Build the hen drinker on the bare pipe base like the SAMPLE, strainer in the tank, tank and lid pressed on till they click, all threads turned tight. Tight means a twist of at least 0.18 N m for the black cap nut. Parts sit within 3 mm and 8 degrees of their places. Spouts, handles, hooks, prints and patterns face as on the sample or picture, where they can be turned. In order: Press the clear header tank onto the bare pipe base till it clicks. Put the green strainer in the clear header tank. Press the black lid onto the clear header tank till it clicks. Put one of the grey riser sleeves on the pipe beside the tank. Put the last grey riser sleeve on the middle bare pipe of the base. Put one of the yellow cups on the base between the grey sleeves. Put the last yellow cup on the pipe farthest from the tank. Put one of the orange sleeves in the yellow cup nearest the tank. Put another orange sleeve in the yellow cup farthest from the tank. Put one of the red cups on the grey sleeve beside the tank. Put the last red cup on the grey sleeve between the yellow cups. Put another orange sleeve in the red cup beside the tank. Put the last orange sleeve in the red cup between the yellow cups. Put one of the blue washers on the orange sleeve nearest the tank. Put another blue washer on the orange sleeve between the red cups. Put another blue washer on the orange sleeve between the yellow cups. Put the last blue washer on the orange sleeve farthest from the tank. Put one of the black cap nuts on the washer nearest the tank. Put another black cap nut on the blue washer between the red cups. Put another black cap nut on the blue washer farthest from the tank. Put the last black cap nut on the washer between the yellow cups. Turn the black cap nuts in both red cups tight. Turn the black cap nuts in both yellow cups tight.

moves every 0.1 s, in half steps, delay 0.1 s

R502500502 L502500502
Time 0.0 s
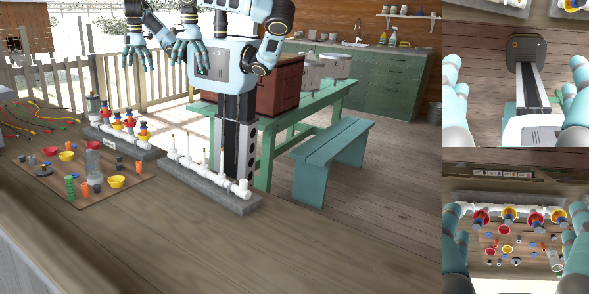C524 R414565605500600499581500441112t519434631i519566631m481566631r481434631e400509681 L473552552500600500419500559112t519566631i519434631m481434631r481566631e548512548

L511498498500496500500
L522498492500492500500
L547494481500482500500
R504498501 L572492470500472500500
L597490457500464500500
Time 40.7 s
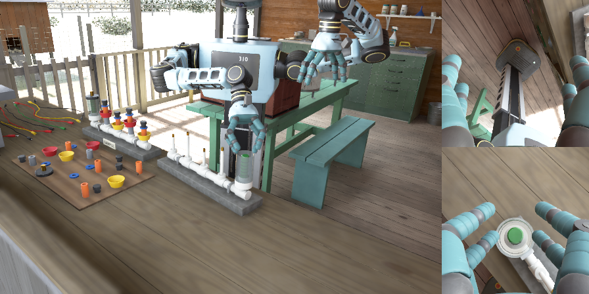C524 R520594471510575435401500484042t518471631i519529631m481528631r481472631e451563549 L577552506500600500407500462112t519566631i519434631m481434631r481566631e630532548

R420482522500510500500
R392494529500516500500
R373504533500520500500
R362514536500522500500
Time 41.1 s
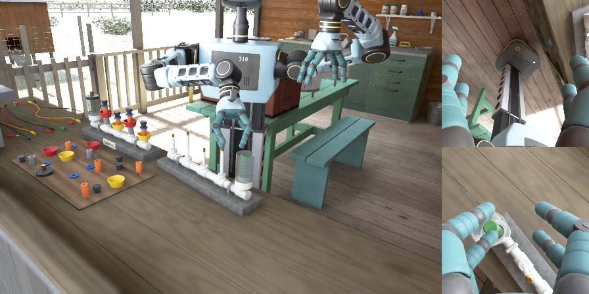C524 R508592473507575434400500490042t518471631i519529631m481529631r481471631e443563550 L577552506500600500407500462112t519566631i519434631m481434631r481566631e630532548

R359518538500522500500
R357522538502522500500
R357524538502524500500
R357526538502524500500
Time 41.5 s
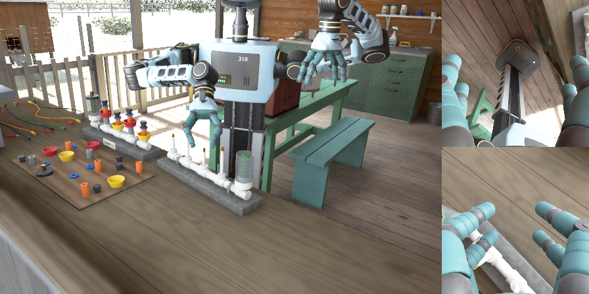C524 R486595478499575434400500502042t518471631i519529631m481529631r481471631e426565558 L577552506500600500407500462112t519566631i519434631m481434631r481566631e630532548

R357526538502524500500
R357524538502524500500
R357524538500524500500
R357524538500524502500
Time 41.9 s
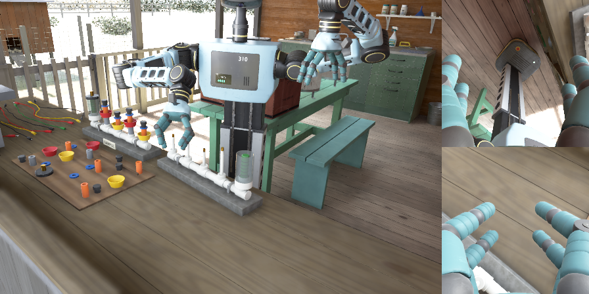C524 R464599484491575435401501514042t518471631i519529631m481529631r481471631e413567569 L577552506500600500407500462112t519566631i519434631m481434631r481566631e630532548

R357526538500522502500
R359524538502522502500
R359524538502524500500
R360524536500524500500
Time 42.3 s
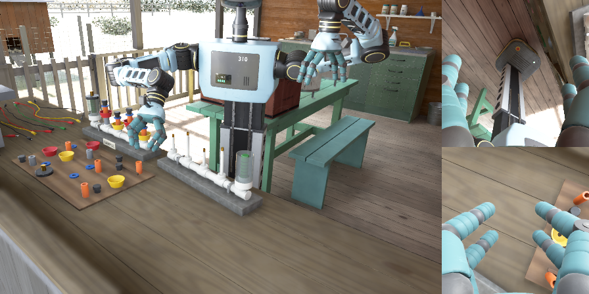C524 R438604490482575437404500528042t518471631i519529631m481529631r481471631e401567585 L577552506500600500407500462112t519566631i519434631m481434631r481566631e630532548

R360524536500524500500
R360524536500522500500
R359524538500522500500
R359524538500522502500
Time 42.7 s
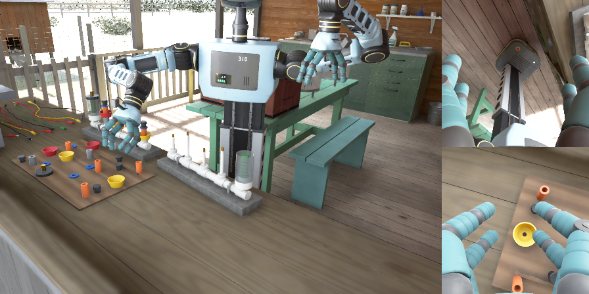C524 R419607494475575439408501538042t518471631i519529631m481529631r481471631e397567594 L577552506500600500407500462112t519566631i519434631m481434631r481566631e630532548

R359524538500524502500
R361522538500524502500
R361522538500524500500
R362522536500524500500
